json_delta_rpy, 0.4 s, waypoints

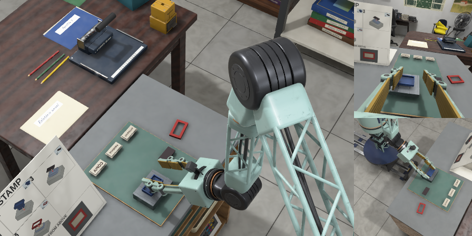R 789 -300 97, 83 0 -55, 0 -100 0, 74. Camera 253 371 1538, 34 -49 -80, -83 -57 0

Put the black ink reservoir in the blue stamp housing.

{"arm": {"position": {"x": 18.1, "y": -111.4, "z": -7.3}, "rotation": {"roll": 0.1, "pitch": 1.1, "yaw": 0.1}}}
